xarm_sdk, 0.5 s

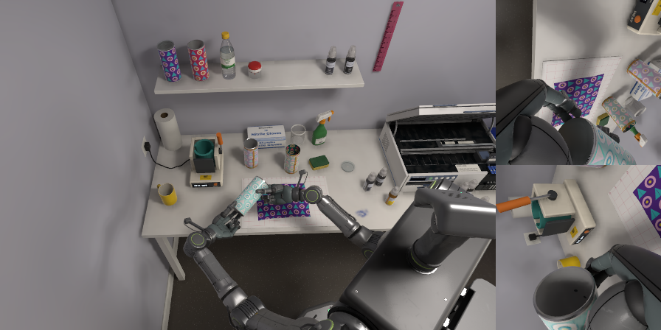R 675 -104 253, 53 81 27, 65 -18 -74, 65, tips 17 12 148, 28 95 149, 7 96 149, -12 51 67, -26 50 60. L 680 9 235, -2 -97 24, -10 24 97, 101, tips 18 4 148, 28 -115 149, 7 -115 149, -12 -48 79, -25 -47 71. Camera 114 465 1446, 45 -43 -79, -72 -70 -3
right.set_servo_cartesian([674.8, -103.8, 253.0, -69.7, -38.1, -46.0])
right.set_gripper_position(485)
right.move_thumb(17.5, 12.4, 148.3)
right.move_index(28.4, 94.7, 149.3)
right.move_middle(7.4, 95.8, 149.0)
right.move_ring(-12.4, 51.2, 67.0)
right.move_little(-26.3, 49.7, 60.5)
left.set_servo_cartesian([680.4, 8.9, 235.0, 76.1, -5.8, 0.2])
left.set_gripper_position(750)
left.move_thumb(18.2, 3.8, 147.9)
left.move_index(27.9, -114.7, 149.5)
left.move_middle(7.4, -115.0, 149.4)
left.move_ring(-11.6, -47.7, 78.8)
left.move_little(-25.2, -46.5, 70.8)

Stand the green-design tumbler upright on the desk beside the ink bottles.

right.set_servo_cartesian([642.0, -197.3, 252.3, -82.4, -43.0, -41.6])
right.set_gripper_position(374)
right.move_thumb(20.9, 51.6, 140.3)
right.move_index(26.9, 74.9, 145.4)
right.move_middle(6.6, 75.9, 144.1)
right.move_ring(-12.6, 51.5, 66.9)
right.move_little(-25.8, 49.7, 60.3)
left.set_servo_cartesian([676.4, 59.3, 226.1, 76.1, -5.8, 0.2])
left.move_thumb(18.3, 3.7, 147.9)
left.move_index(28.0, -115.0, 149.5)
left.move_middle(7.5, -114.7, 149.4)
left.move_ring(-11.6, -47.6, 78.8)
left.move_little(-25.7, -46.6, 69.9)
